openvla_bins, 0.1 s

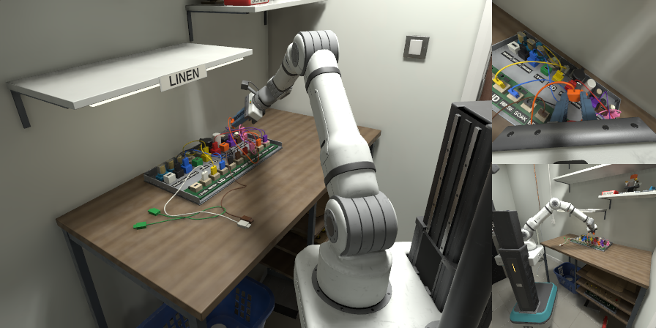R -38 -160 1329, -68 45 58, 2 -78 63, 21. Base. Camera 651, -4 -88 -47

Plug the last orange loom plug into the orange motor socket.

123 124 141 114 141 149 0 128 128 128
